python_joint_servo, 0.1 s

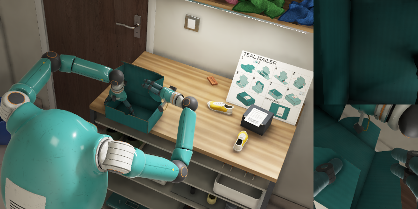R joints 46 34 -2 93 103 -69 -86, 544 -94 1083, 23 96 -15, -57 26 78, 65, tips 0 -41 145, 12 42 146, -12 42 146. L joints 97 39 -84 90 -102 78 -15, 530 62 902, 23 7 -97, 2 -100 -7, 126, tips 0 76 145, 12 -74 147, -12 -74 147. Torso joints 471. Base. Camera -824 -768 2261, 70 32 -64, 46 -89 6
right.servo_j([0.807, 0.598, -0.040, 1.627, 1.794, -1.202, -1.500])
right.gripper.move(0.065)
right.move_thumb(0.000, -0.041, 0.145)
right.move_index(0.012, 0.042, 0.146)
right.move_middle(-0.012, 0.042, 0.146)
left.servo_j([1.691, 0.674, -1.473, 1.569, -1.786, 1.366, -0.267])
left.gripper.move(0.126)
left.move_thumb(0.000, 0.076, 0.145)
left.move_index(0.012, -0.074, 0.147)
left.move_middle(-0.012, -0.074, 0.147)
torso.move(0.471)
base.move(0.000, 0.000, 0.000)

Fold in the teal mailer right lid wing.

right.servo_j([0.779, 0.637, 0.004, 1.639, 1.836, -1.239, -1.497])
right.move_thumb(0.000, -0.040, 0.145)
right.move_index(0.012, 0.042, 0.147)
right.move_middle(-0.012, 0.043, 0.147)
left.servo_j([1.696, 0.643, -1.496, 1.544, -1.794, 1.391, -0.264])
left.gripper.move(0.118)
left.move_thumb(0.000, 0.068, 0.148)
left.move_index(0.012, -0.075, 0.147)
left.move_middle(-0.012, -0.072, 0.147)
